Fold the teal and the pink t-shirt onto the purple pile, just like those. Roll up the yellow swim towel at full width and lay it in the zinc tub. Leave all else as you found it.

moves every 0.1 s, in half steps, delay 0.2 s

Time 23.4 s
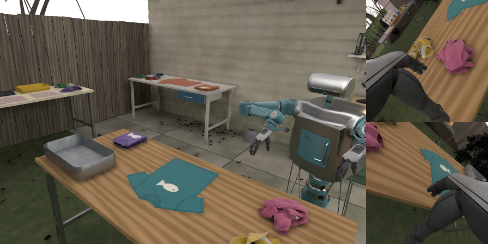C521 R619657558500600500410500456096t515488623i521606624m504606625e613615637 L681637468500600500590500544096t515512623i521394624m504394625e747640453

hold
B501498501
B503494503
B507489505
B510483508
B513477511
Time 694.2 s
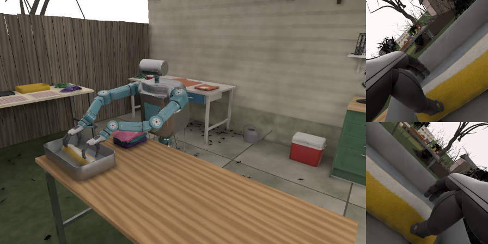C521 R320676608482596477441471424068t515506624i521589625m504589625e347619709 L364676572480596478564529571068t515494624i521412626m504411625e457643626

R506430508505500497500t500495500i500505500m500505500e489452509 L508432509506500495500t500505500i500495500m500495500e501470482
R509430511505500497500t500496500e491454510 L509428511t500505500i500496500m500496500e499472483
R511434512505500497500t500495500i500504500m500504500 L509434511503500497500t500504500i500496500m500496500
R512438514503500497500t500496500i500504500m500504500 L511438514503500497500t500504500i500496500m500496500
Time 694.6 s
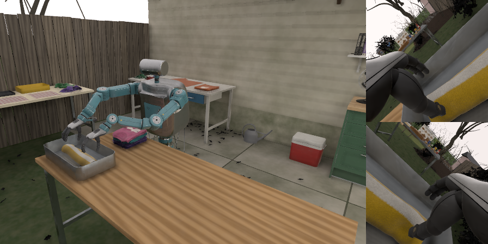C521 R321663610484597480441474424079t515500624i522594625m504594625e345610711 L366663573483597481565525572079t515500624i522406626m504406625e458637622

R514442517503500497500t500497500 L513442519503500497500
R515444519503500497500t500496500i500504500m500504500 L517444522503500497500t501504500i500496500m500496500
R518444524503500497500 L518444522503500497500
R521444527t500497500i499503500m500504500 L522444525t500503500i499497500m500496500
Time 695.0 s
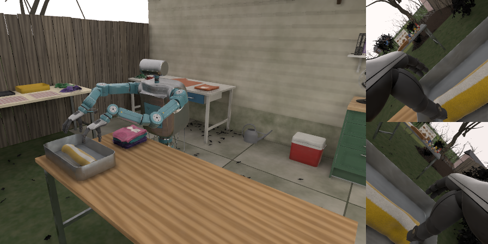C521 R324650613486597482440477423088t515495624i522599625m504598625e343603715 L368650577485597483565523573089t515505624i522401626m504402625e458634620

R523444528504500499500e494464521 L523446528502500499500
R526446531505500497500t501498499i500502499m500503500e495460524 L526446531503500497500t500502500i500498500m500497500
R528448533 L528446533503500497500
R530450538t500497499i500502499m500503500 L528448538t500503499i500497499m500498500e511476484
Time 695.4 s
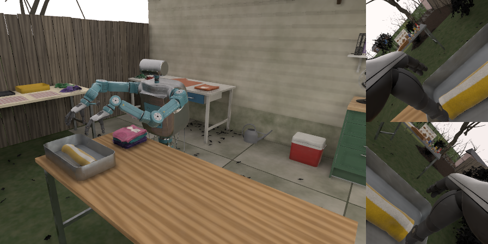C521 R329638619487598484440480422096t515491624i521603625m504602625e341595720 L373638582486598485565521573096t515508624i521398625m504397625e459631618

R532450539502500499500m500502500 L532450541502500499500e519468477
R533452537i500505498m500502500 L532454539m500498500e519466478
R529458536502500499500t500499500 L530460534502500499500e512476487
R524468530 L523468530
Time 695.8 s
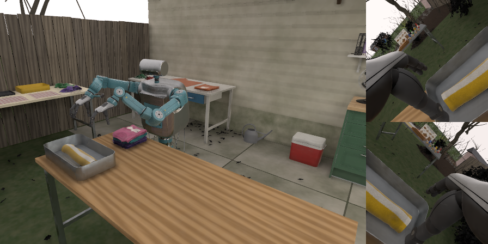C521 R335628627488598485440481422096t515489623i521600626m504605625e340589726 L380627590488598486566519573096t515511623i521395624m504395626e463625614

R517478522i500505498 L518478522i500499500
R511488512 L511488512
L505494504
hold
